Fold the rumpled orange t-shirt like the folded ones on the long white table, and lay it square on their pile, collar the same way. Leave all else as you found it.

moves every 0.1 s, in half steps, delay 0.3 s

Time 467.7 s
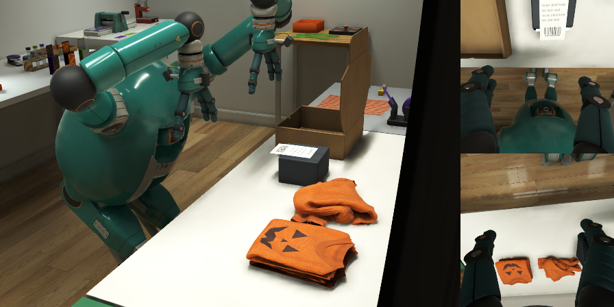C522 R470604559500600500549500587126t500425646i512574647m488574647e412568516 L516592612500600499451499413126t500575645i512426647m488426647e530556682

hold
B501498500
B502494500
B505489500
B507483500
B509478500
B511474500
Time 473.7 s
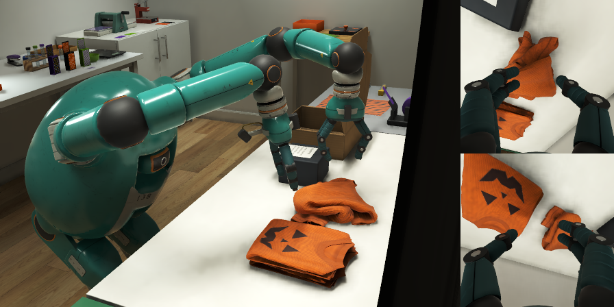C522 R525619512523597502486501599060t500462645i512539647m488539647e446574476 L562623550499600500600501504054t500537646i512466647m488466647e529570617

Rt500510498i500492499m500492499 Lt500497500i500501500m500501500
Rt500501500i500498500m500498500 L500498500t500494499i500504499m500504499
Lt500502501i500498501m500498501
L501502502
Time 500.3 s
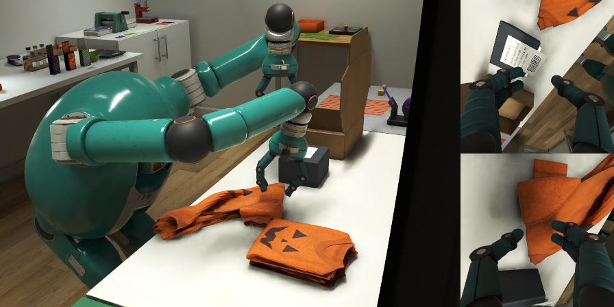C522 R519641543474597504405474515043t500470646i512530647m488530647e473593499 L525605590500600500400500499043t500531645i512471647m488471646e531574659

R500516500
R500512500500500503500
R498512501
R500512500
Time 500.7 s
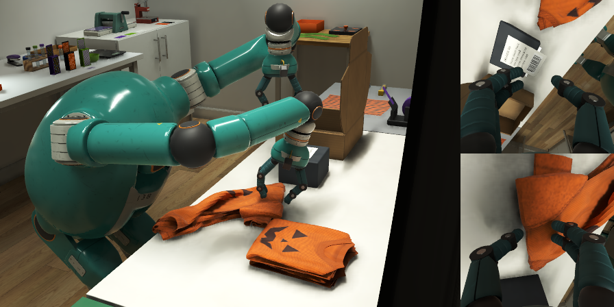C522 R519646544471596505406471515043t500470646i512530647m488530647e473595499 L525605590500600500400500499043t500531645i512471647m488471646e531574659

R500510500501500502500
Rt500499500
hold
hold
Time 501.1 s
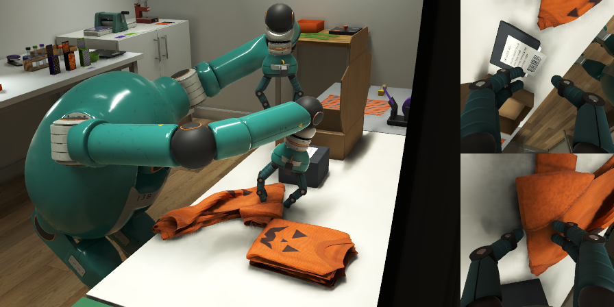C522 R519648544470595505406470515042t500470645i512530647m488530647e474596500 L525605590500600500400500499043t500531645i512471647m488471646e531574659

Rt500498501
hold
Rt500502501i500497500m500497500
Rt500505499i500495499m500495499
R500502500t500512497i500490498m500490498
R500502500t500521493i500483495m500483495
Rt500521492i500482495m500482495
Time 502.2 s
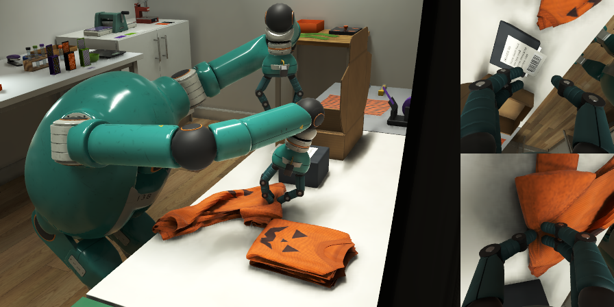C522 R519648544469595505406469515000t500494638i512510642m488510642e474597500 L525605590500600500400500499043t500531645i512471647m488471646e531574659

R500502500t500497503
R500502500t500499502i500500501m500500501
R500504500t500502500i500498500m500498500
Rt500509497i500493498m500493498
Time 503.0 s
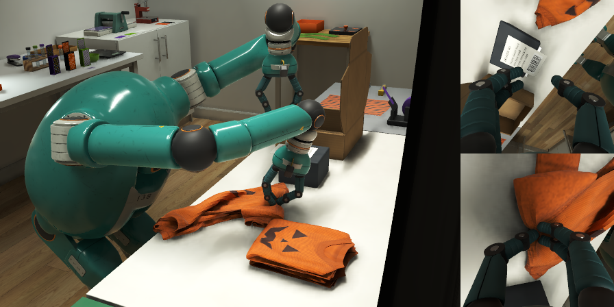C522 R519649544469595505406469515000t500494641i512507644m488507644e474597500 L525605590500600500400500499043t500531645i512471647m488471646e531574659

Rt500520488i500482492m500483492
Rt500521487i500482491
Rm500483491
Ri500482491
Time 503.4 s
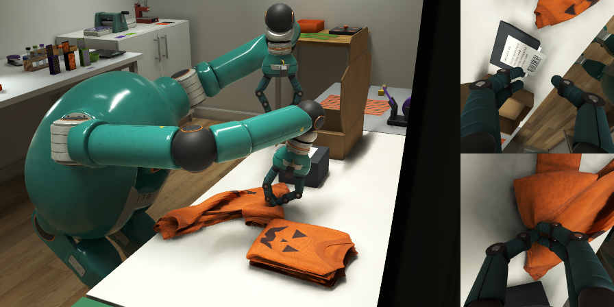C522 R519650544469595505406469515000t500495642i512506644m488506644e474597500 L525605590500600500400500499043t500531645i512471647m488471646e531574659

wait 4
R500494500499500498500
R500488500499500496500
R498484501499500493500
R497482500499500493500m500482491
R496480501499500493500
R496480501
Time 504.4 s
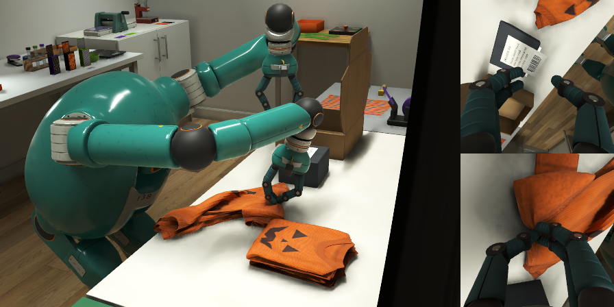C522 R519648544472596504405472515000t500495642i512506644m488506644e473596499 L525605590500600500400500499043t500531645i512471647m488471646e531574659

R494480502498502494500
R491478502498502491500
R490478503498502491500e488476486
R487478503498502491500
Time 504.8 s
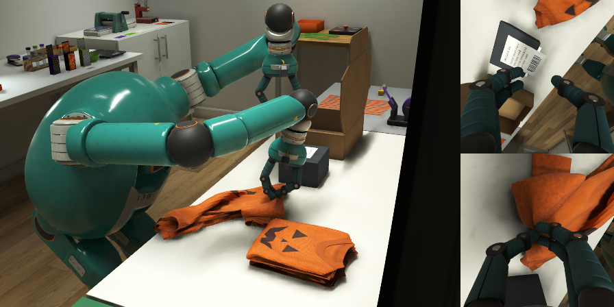C522 R518643544477597504404477516000t500495642i512506644m488505644e472593497 L525605590500600500400500499043t500531645i512471647m488471646e531574659

R484476506498502491500
R481474505499502493500
R480474507499502493500
R481476505498502491500
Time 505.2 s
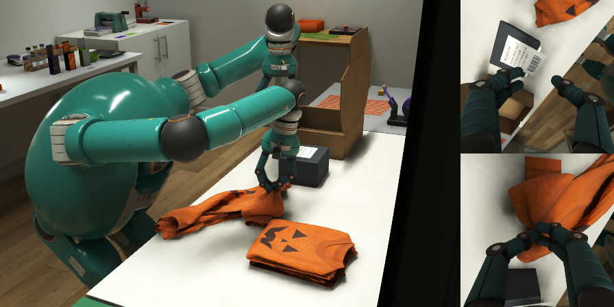C522 R515638545484599502403484518000t500495642i512506644m488505644e469589494 L525605590500600500400500499043t500531645i512471647m488471646e531575659

R488486505
hold
R500500500
hold
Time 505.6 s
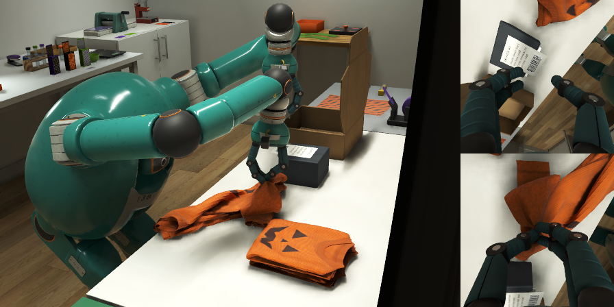C522 R511634546489599501402489519000t500495642i512506644m488505644e466586491 L524605590500600500400500499043t500531645i512471647m488471646e531575659

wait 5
R490490506503502497500
R481480511505504493500
R476476512506504492500
R473480512505502493500
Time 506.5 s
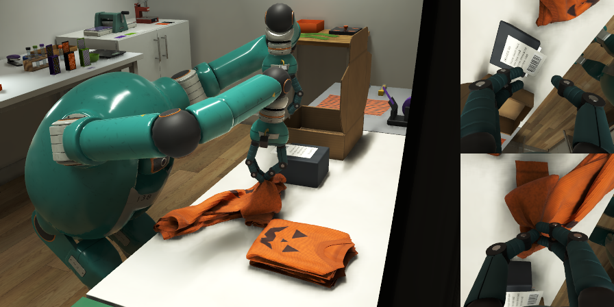C522 R510633546490599502402489520000t500495642i512506644m488505644e466585491 L525605590500600500400500499043t500531645i512471647m488471646e531575659

R473482512506502495500
R475484513506502495500
R473490512506502495500
R473492512508502494500e481488484
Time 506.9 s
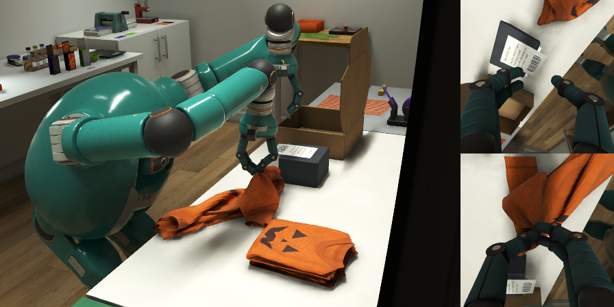C522 R505628549496600507403494521000t500495642i512506644m488505644e462584487 L525605590500600500400500499043t500531645i512471647m488471646e531575659

R473494512508502494500e481490484
R473496512509502495500
R472500510509502495500
R472498510509502495500
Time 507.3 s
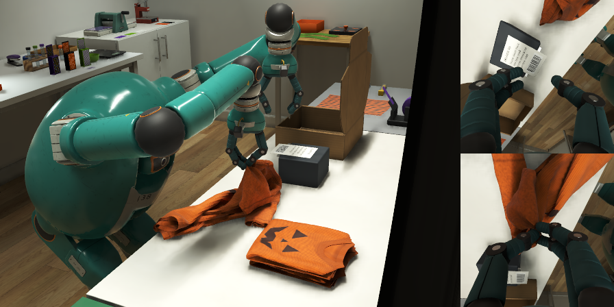C522 R499626552501599512403498523000t500495642i512506644m488505644e458582483 L525605590500600500400500499043t500531645i512471647m488471646e531574659

R471498512509502495500
R469500510510502494500
R469500510510500494500
R472500508509500495500
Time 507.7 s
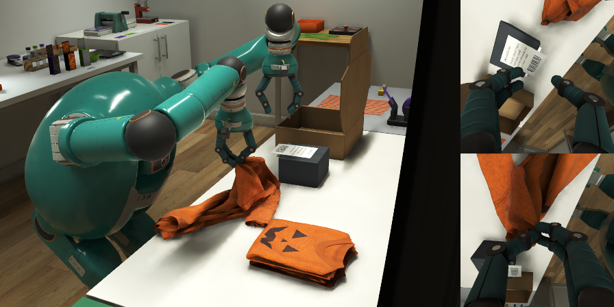C522 R493626555505598518403500524000t500495642i512506644m488505644e455583479 L525605590500600500400500499043t500531645i512471647m488471646e531574659

R483500504
R494500502
R498500501501500502500
R500500500
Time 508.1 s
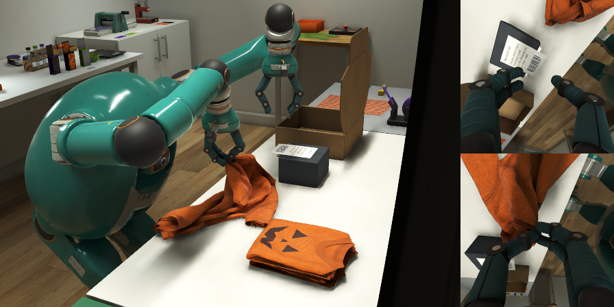C522 R487626556509597524403503525000t500495642i512506644m488505644e451584476 L524605590500600500400500499043t500531645i512471647m488471646e531574659

hold
hold
hold
hold
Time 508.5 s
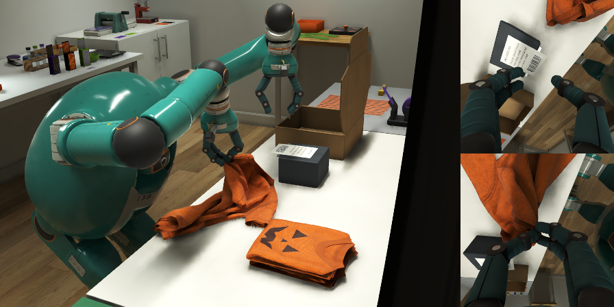C522 R487626556508597525403502525000t500495642i512506644m488505644e451584475 L525605590500600500400500499043t500531645i512471647m488471646e531574659

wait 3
L504504473500502500500e502490480
L507510450t500499500i500501500m500501500e502480459
L509514443500502500500e504486452
L508516444500502500500
L506518448
L504522449500502500500
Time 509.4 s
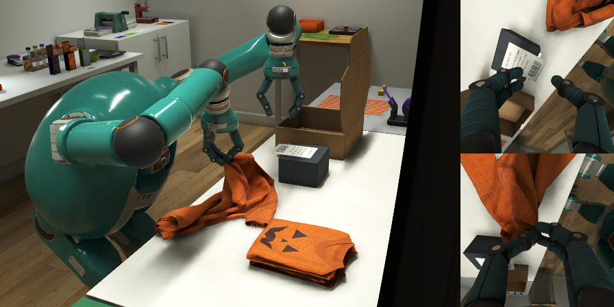C522 R487626556508597525403502525000t500495642i512506644m488505644e451584476 L526606583500600500400500500043t500530645i512471647m488471646e532572652

L501524452t500499500i500501500m500501500
L501526455499502498500
L498528457499502498500t500496499i500503499m500503499
L496528459t500499500i500501500m500500501
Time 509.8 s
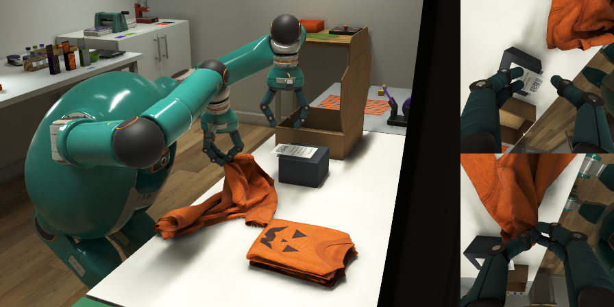C522 R487626556508597525403502525000t500495642i512506644m488505644e451584476 L527610571500600501400500501042t500530645i512471647m488471646e534573641

L493528461500502500500t500497500i500503500m500502500
L487532463500504500500t500501500i500499500m500499500
L486536465498504501500t500501500i500500501m500501500e500508469
L486540465497504500500t500501500i500499500
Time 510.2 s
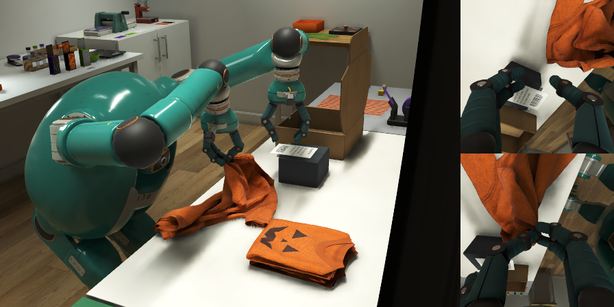C522 R487626556508597525403502525000t500495642i512506644m488505644e451584476 L526617562500600501400500502038t500528645i512473646m488473647e535576632

L483548465499504498500
L480556464500504500500i500501500
L483556467500504500500t500497499i500504499m500503499
L485554470500504500500t500499500i500501500m500501500
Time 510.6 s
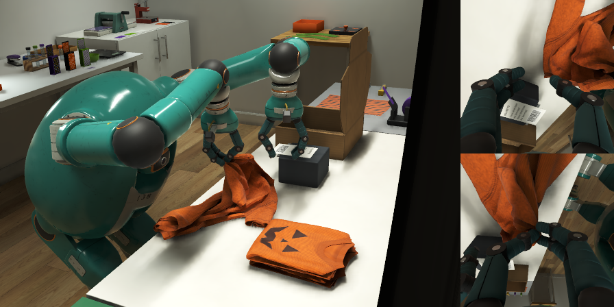C522 R487626556508597525403502525000t500495642i512506644m488505644e451584476 L523625553500600500400500505038t500528645i512473647m488473647e535579625

L489550478498506501500t500497500i500502500m500503500
L492542488t500501500i500499500m500499500
L496534495500502500500t500500501m500499500
L499528498m500499500
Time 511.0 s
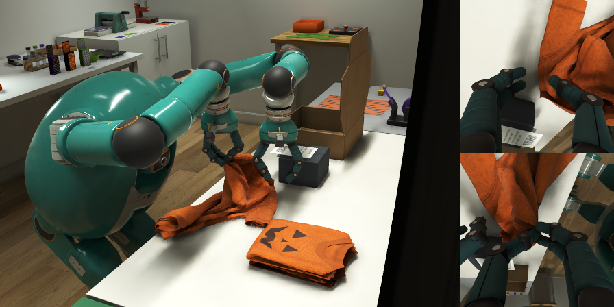C522 R487626556508597525403502525000t500495642i512506644m488505644e451584476 L520637546500600500400500509035t500526645i512475646m488475646e535585619

L500526500
L500524500
L500520500
L500518500
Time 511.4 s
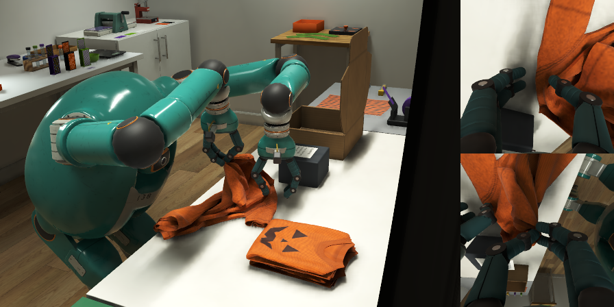C522 R487626556508597525403502525000t500495642i512506644m488505644e451584476 L519645545500600500401500510035t500526646i512474646m488475646e536589618

L500514500e500500503
L500510500
hold
hold
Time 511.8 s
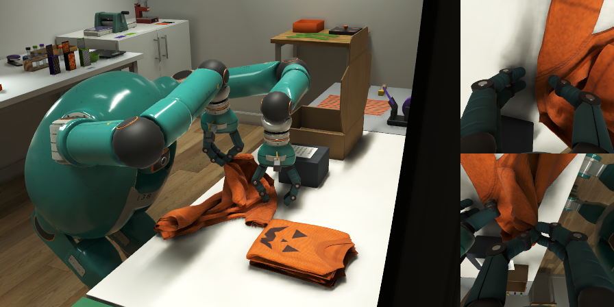C522 R487626556508597525403502525000t500495642i512506644m488505644e451584476 L519649545500600500401500510035t500526646i512474646m488475646e536590618

L498504501t500498500i500503500m500502500
L496504501t500494498m500503499
Lt500497500m500503500
L497502500t500496499i500503499m500503499
L496502501t500487496i500510497m500510497
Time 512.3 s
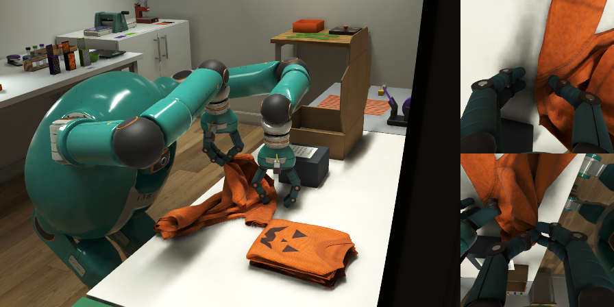C522 R487626556508597525403502525000t500495642i512506644m488505644e451584476 L519650545500600500401500510032t500525645i512475646m488475646e536590618

L496502501t500497501i500504501m500504501
L496500501t500499502
Lt500500503i500501502m500501502
L496500501i500505500m500504500
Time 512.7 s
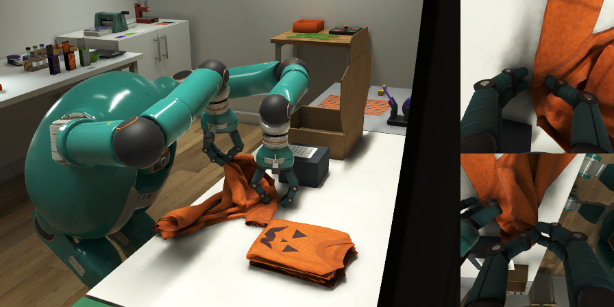C522 R487626556508597525403502525000t500495642i512506644m488505644e451584476 L518650545500600500401500510016t500515643i512482645m488482645e536590618

L496502501t500496501i500506500m500505500
L496502501i500506500m500505500
L496502501t500495500i500505500m500505500
Lt500495500i500506500m500505500
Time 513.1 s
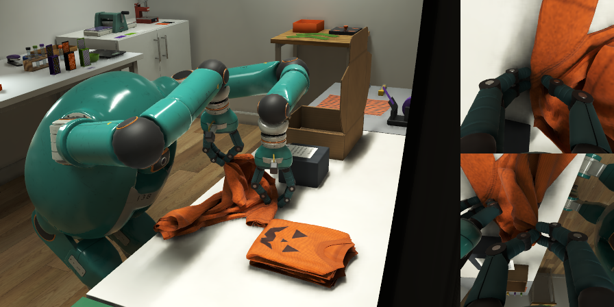C522 R487626556508597525403502525000t500495642i512506644m488505644e451584476 L517650546500600500401500510012t500514645i512484647m488484647e536590618

L497502500t500495500i500506500m500505500
L497502500t500495500i500506500m500505500
Lt500495500i500506500m500506500
Lt500499499i500507499m500507499
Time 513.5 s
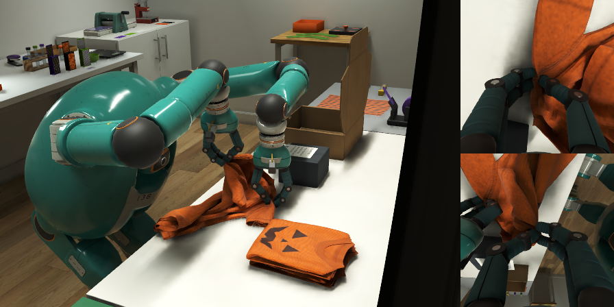C522 R487626556508597525403502525000t500495642i512506644m488505644e451584476 L516650546500600500401500510002t500509646i512490647m488489647e536590617

Lt500499499i500508499m500508499
Lt500496498i500506498m500507498
Lt500483492i500513493m500512494
Lt500472484i500521487m500520488
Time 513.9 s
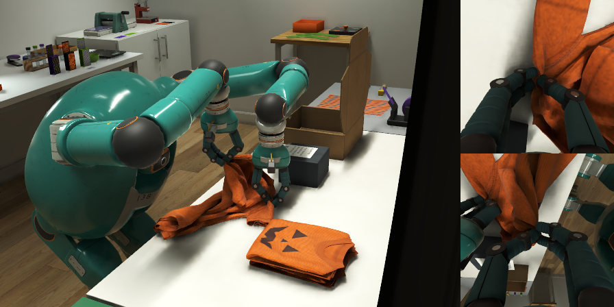C522 R487626556508597525403502525000t500495642i512506644m488505644e451584475 L516650546500600500401500510000t500508647i512493648m488492648e536590617

Lt500466478i500526484m500525485
hold
Lt500468479
hold
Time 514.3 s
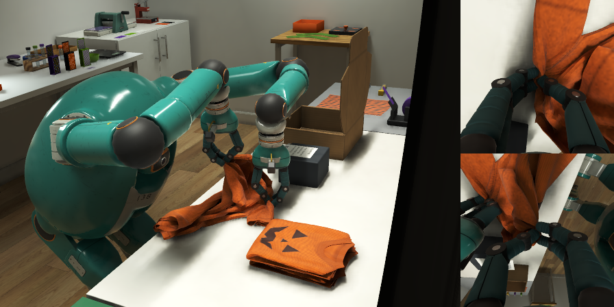C522 R487626556508597525403502525000t500495642i512506644m488505644e451584476 L516650546500600500401500510000t500507646i512495648m488495647e536590617

hold
R499492496499500498500 L508486504500490500500
R495484491497502500500 L517468504500480500500
R494480490497502500500 L521458503500476500500
R495482488497502500500 L519458504500476500500
R496482485497502500500 L518458506500476500500
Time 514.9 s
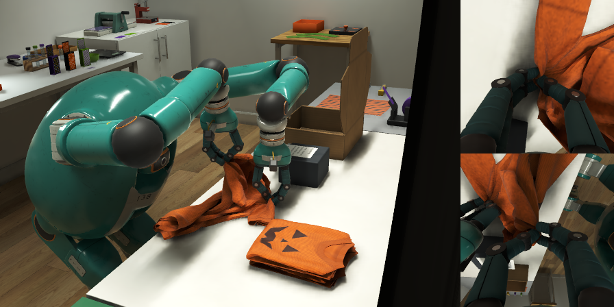C522 R487624555509597524403502525000t500495642i512506644m488505644e450583475 L518646546500600500400500503000t500507646i512495648m488495647e536588618

R494480487497502500500 L518458506499476498500
R495478488496502498500 L516458507502476499500
R497478487494502500500 L515458508502476499500
R497478487496502501500e489480499 L512460508500476500500
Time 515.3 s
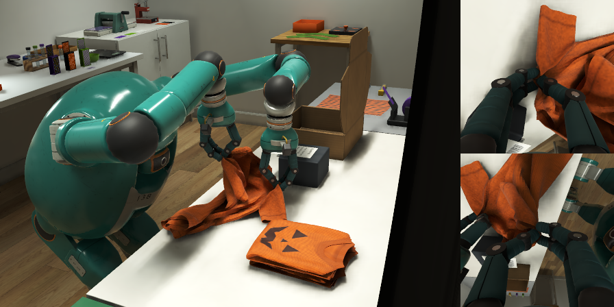C522 R485620553509597521404503527000t500495642i512506644m488505644e448581474 L522637547500600500401500484000t500507646i512495648m488495647e535584621

R497476487497502500500 L509460511500474500500
R497476484496502498500 L509460514499472498500
R496476483496502495500 L509460514497470497500
R499474480495504494500 L509462516495468497500e494472524
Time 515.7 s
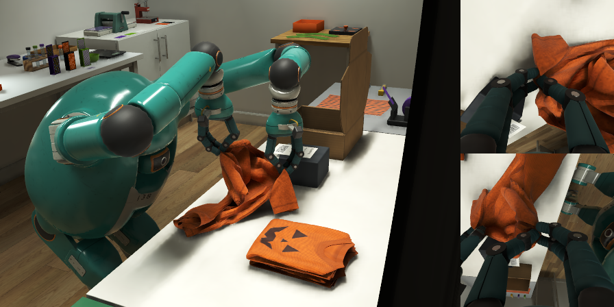C522 R485615550510598518404505528000t500495642i512506644m488505644e446577474 L525628549500600500406500466000t500507646i512495648m488495647e534579623

R500474479495504494500 L509460516495468497500
R503472479496502495500 L507460518496468495500
R505470475496502495500 L507460518497468497500
R505470475495502494500 L507460518496468498500
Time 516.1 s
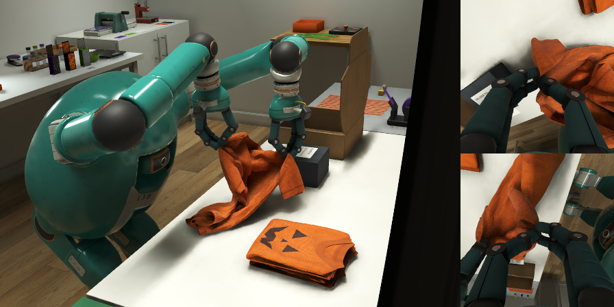C522 R484609545515598515405510530000t500495642i512506644m488505644e442574473 L527619553502600497417500444000t500507646i512495648m488496647e533573628

R505470475495502494500 L507462518495468497500
R508470475495504494500 L506462516496468495500
R509470477493504495500 L507462515497468497500
R510470478495502497500 L506462513496468498500
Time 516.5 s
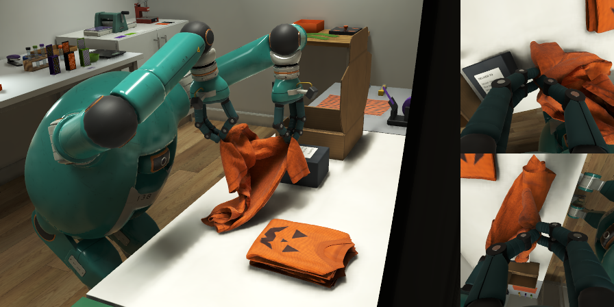C522 R486603540519598511406514531000t500495642i512506644m488505644e439572473 L528610557506600495433500426000t500506646i512495648m488496646e532569632

R509470479496502495500e488484502 L506464513495468497500
R510470481495504494500 L505464512496468495500
R509472482495502494500 L502464509496468495500
R511472485495502494500 L502466506492470496500
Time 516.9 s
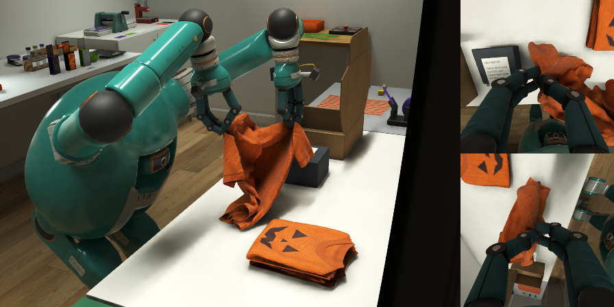C522 R488596535523597507407519533000t500495642i512506644m488505644e437569473 L529602560509599493453498412000t500506646i512495648m488496646e530565635

R512472487494504492500 L504466507487472498500
R511472488494504492500 L502466509486472499500e489482525
R511472488494502492500 L501466507484472500500
R510474487494502492500 L500466506483474499500
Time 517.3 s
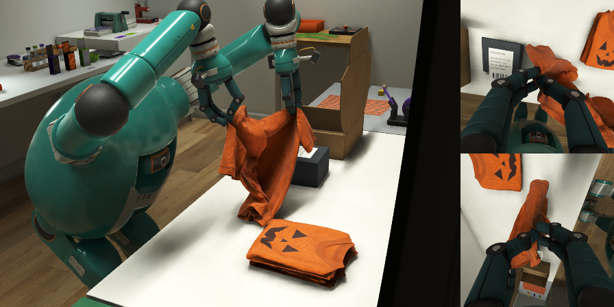C522 R490589531528596503409525534000t500495642i512506644m488505644e437567474 L530594562514599490475494403000t500506646i512495648m488496646e528561638

R511474488495502491500 L501468504485474497500
R512472490495502491500 L501468504485472497500
R511472488494502492500 L500466506486472499500
R511472488494504492500 L501468507486474499500
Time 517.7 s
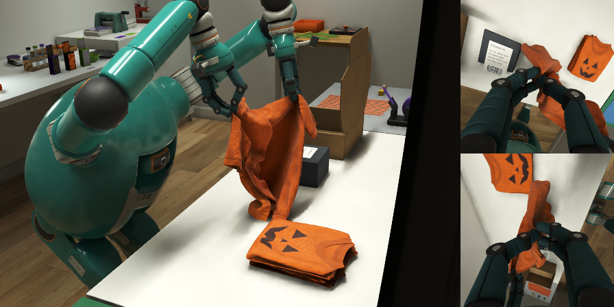C522 R493583528534594498412532534000t500495642i512506644m488505644e436564475 L530586563518597481496482402000t500506646i512495648m488496646e526558643

R511472488494504492500 L502468506485474497500
R511474488494502492500t500521487 L501468504485472497500
R514474488494502492500e495486507 L498468504486472499500e498498504
R514472488495502491500 L498468504486472499500
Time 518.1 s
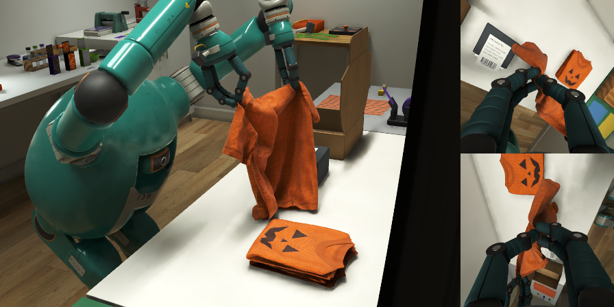C522 R496577525539592493415539535000t500495642i512506644m488505644e436562477 L531579564524594475516471406000t500506646i512495648m488496646e524556646

R512472490494502492500i500481490 L501470504485474497500
R511472488494504492500 L501470504485474497500
R512474490494504492500 L501470504485472497500e496496501
R514474488494502492500 L500470503485472497500e500500494
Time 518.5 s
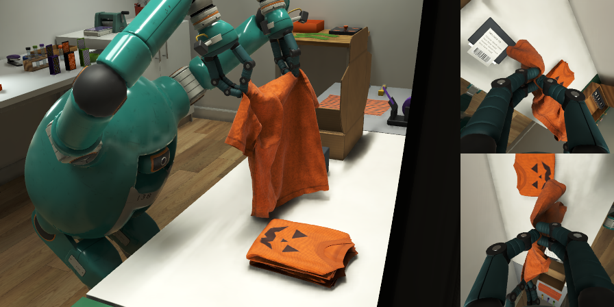C522 R499571523544589488418545534000t500496642i512506644m488505644e436559478 L531572565531590470534460415000t500506646i512495648m488496646e523555647

R512474490495502491500 L500472503486472499500
R512472490495502491500 L498472501486474499500
R514474491494502492500 L498470501485474497500
R515474490494504492500 L500472503485472497500
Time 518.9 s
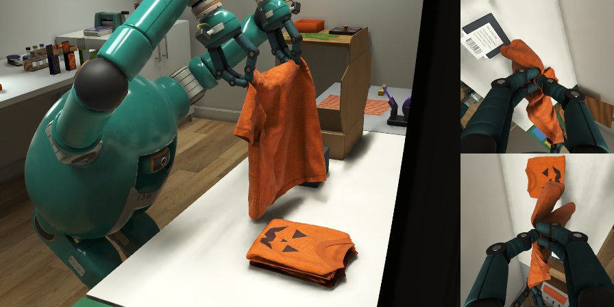C522 R502565520549585484421552534000t500496642i512506644m488505644e436557480 L531565566539586467550450429000t500506646i512495648m488496646e522553647

R515474490494504492500 L500472503485472497500
R514474491494502492500 L500472500485472497500
R514474491492502491500 L499472498486472499500
R515474490494502490500 L497474500486474499500e497494484
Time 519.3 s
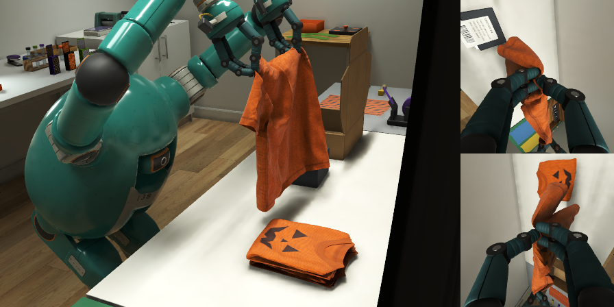C522 R505559518554582479425558533000t500496642i512506644m488505644e437555482 L531559566547581466562442448000t500506646i512495648m488496646e520551647

R514476491495502491500 L498476501486476496500e500498484
R509484495 L500486500490484498500
L500496500497494500500
hold
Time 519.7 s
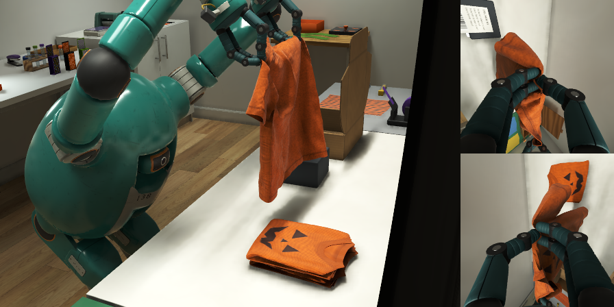C522 R508553516559577474430564531000t500496642i512506644m488505644e437553484 L531553566555577468570436468000t500506646i512495648m488496646e519549644

hold
hold
hold
hold
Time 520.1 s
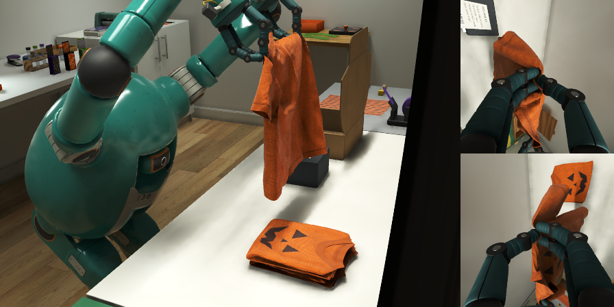C522 R509552516559576474430564531000t500496642i512506644m488505644e437553484 L531552566556577469571436470000t500506646i512495648m488496646e518548644

hold
hold
hold
hold
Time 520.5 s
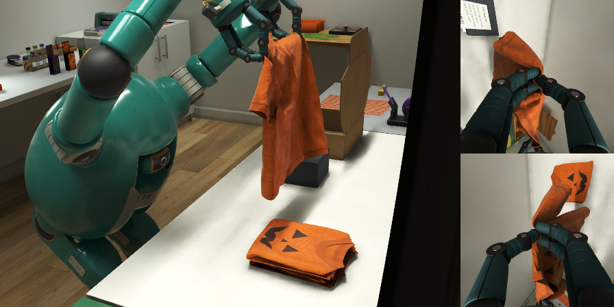C522 R509552516559576474430564531000t500496642i512506644m488505644e437553484 L531552566556577469571436470000t500506646i512495648m488496646e518548644

hold
hold
hold
hold
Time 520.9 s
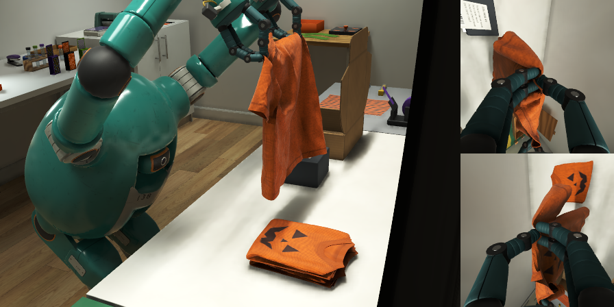C522 R509552516559576474430564531000t500496642i512506644m488505644e437553484 L531552566556577469571436470000t500506646i512495648m488496646e518548644

hold
hold
hold
R525500492497500497500 L517498496497498497500
R550498484496498495500 L538496492496496495500
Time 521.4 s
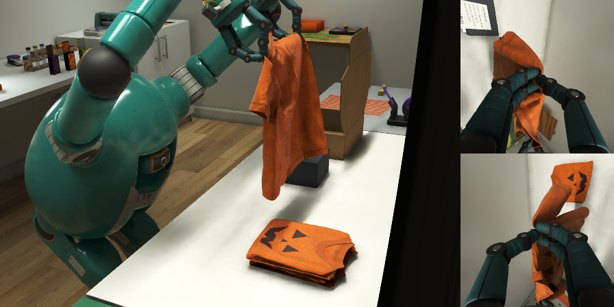C522 R509552516559576474430564531000t500496642i512506644m488505644e437553484 L531552566556577469571436470000t500506646i512495648m488496646e518548644

R560500481493494495500e515504508 L545498491495494494500
R557500481492494494500 L542500491496494493500
R553498482494496492500 L538498492496494493500
R553498482494496492500 L536498490495494491500
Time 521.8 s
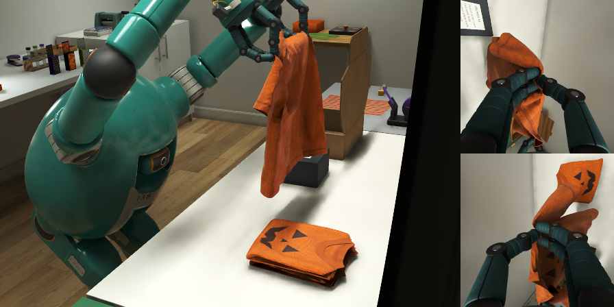C522 R517552513561574473431567528000t500496642i512506644m488505644e440554486 L537552565559574468570433474000t500506646i512495648m488496646e519550643

R551498483494496492500 L539500491495496491500
R550500484495496494500 L538500492495496494500
R548500486495494494500 L536498493495494494500
R545500485494494492500 L533498493495494491500
